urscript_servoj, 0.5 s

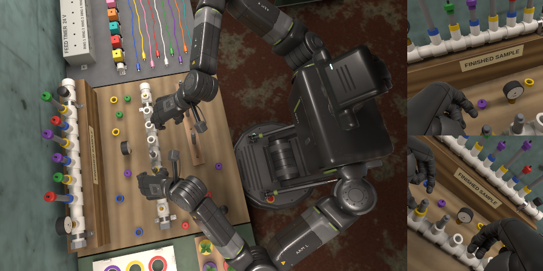R joints 129 36 -104 113 76 -75 80, 515 -100 164, 0 0 -100, 100 0 0, 31, tips 14 24 124, 24 70 125, 6 70 125, -10 40 66, -22 39 59. L joints 79 30 -56 100 52 -76 70, 596 39 120, 2 -47 -88, -100 -4 0, 25, tips 15 -19 124, 15 -75 125, 6 -44 73, -10 -40 64, -22 -40 57. Torso joints 180. Base. Camera 464 193 991, -6 -27 -96, -98 19 0
servoj([2.2462, 0.6251, -1.8187, 1.9738, 1.3277, -1.3125, 1.3928]) # right
rq_move(174) # right
set_thumb([0.014, 0.024, 0.124]) # right
set_index([0.024, 0.070, 0.125]) # right
set_middle([0.006, 0.070, 0.125]) # right
set_ring([-0.010, 0.040, 0.066]) # right
set_little([-0.022, 0.039, 0.059]) # right
servoj([1.3843, 0.5191, -0.9722, 1.7426, 0.9148, -1.3281, 1.2302]) # left
rq_move(189) # left
set_thumb([0.015, -0.019, 0.124]) # left
set_index([0.015, -0.075, 0.125]) # left
set_middle([0.006, -0.044, 0.073]) # left
set_ring([-0.010, -0.040, 0.064]) # left
set_little([-0.022, -0.040, 0.057]) # left
set_torso([0.180])
set_base([0.000, 0.000, 0.0000])

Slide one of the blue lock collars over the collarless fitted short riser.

set_little([-0.021, 0.039, 0.059]) # right
servoj([1.4246, 0.4241, -0.9840, 1.4736, 0.7579, -1.3240, 1.3290]) # left
rq_move(185) # left
set_thumb([0.015, -0.018, 0.124]) # left
set_middle([0.006, -0.044, 0.074]) # left
set_ring([-0.010, -0.040, 0.066]) # left
set_little([-0.022, -0.039, 0.059]) # left
